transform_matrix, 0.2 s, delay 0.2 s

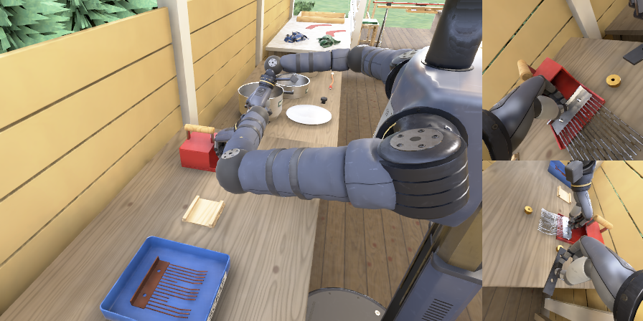R 529 -349 81, 0 0 -100, 20 98 0, 4, tips 15 33 124, 16 59 126, 7 45 63, -10 43 56, -22 42 51. L 572 -153 39, 10 -1 -100, -98 17 -10, 0, tips 15 -43 124, 17 -56 125, 5 -53 125, -11 -47 119, -28 -52 109. Base. Camera 157 630 628, 35 -74 -57, -91 -42 0
right matrix: -0.980 0.200 -0.002 0.529 0.200 0.980 -0.002 -0.349 0.001 -0.002 -1.000 0.081; gripper: 0.004; thumb: 0.015 0.033 0.124; index: 0.016 0.059 0.126; middle: 0.007 0.045 0.063; ring: -0.010 0.043 0.056; little: -0.022 0.042 0.051
left matrix: -0.171 -0.981 0.095 0.572 -0.985 0.171 -0.010 -0.153 -0.006 -0.096 -0.995 0.039; gripper: 0.000; thumb: 0.015 -0.043 0.124; index: 0.017 -0.056 0.125; middle: 0.005 -0.053 0.125; ring: -0.011 -0.047 0.119; little: -0.028 -0.052 0.109
base: 0.000 0.000 0.000

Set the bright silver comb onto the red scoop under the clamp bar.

right matrix: -0.980 0.200 -0.002 0.529 0.200 0.980 -0.002 -0.348 0.001 -0.002 -1.000 0.081; gripper: 0.000; thumb: 0.016 0.046 0.121; index: 0.018 0.048 0.122; middle: 0.006 0.044 0.063; little: -0.021 0.041 0.051
left matrix: -0.168 -0.978 0.120 0.572 -0.986 0.169 -0.006 -0.153 -0.015 -0.120 -0.993 0.036; thumb: 0.012 -0.074 0.107; index: 0.020 -0.038 0.117; middle: 0.005 -0.045 0.122; ring: -0.011 -0.045 0.119
